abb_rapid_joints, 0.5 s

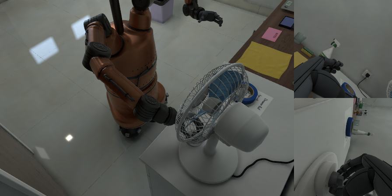R joints 38 61 44 48 -1 41 -125, 720 -335 395, 71 -10 -70, 24 97 11, 22, tips 12 17 105, 17 54 105, 3 50 106, -11 45 103. L joints 24 24 -4 140 -53 -82 87, 458 185 493, 48 -87 13, -87 -49 -7, 81, tips 13 10 103, 18 -89 104, 3 -89 105, -11 -90 102. Torso joints 10. Camera 867 -706 1094, -44 44 -78, 76 65 -7
T_ROB_R: MoveAbsJ [38.3,60.9,43.6,48.2,-1.2,41.0,-125.2], vmax, fine, tool0;
T_ROB_R: g_MoveTo 22.1;
T_ROB_R: Set_thumb [12.4,17.1,104.6];
T_ROB_R: Set_index [17.5,54.1,105.5];
T_ROB_R: Set_middle [3.0,49.6,106.0];
T_ROB_R: Set_ring [-10.7,45.3,102.6];
T_ROB_L: MoveAbsJ [23.5,23.8,-4.0,140.3,-53.1,-81.7,86.7], vmax, fine, tool0;
T_ROB_L: g_MoveTo 80.6;
T_ROB_L: Set_thumb [12.6,10.3,103.3];
T_ROB_L: Set_index [17.8,-89.0,104.3];
T_ROB_L: Set_middle [3.3,-89.5,105.3];
T_ROB_L: Set_ring [-10.6,-90.1,102.1];
Set_torso [9.5];

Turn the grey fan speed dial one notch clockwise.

T_ROB_R: MoveAbsJ [34.9,51.4,32.4,66.8,0.2,13.4,-107.9], vmax, fine, tool0;
T_ROB_R: g_MoveTo 7.1;
T_ROB_R: Set_thumb [14.4,35.2,100.6];
T_ROB_R: Set_index [17.3,42.8,102.2];
T_ROB_R: Set_middle [3.8,43.0,102.7];
T_ROB_R: Set_ring [-10.7,45.5,102.6];
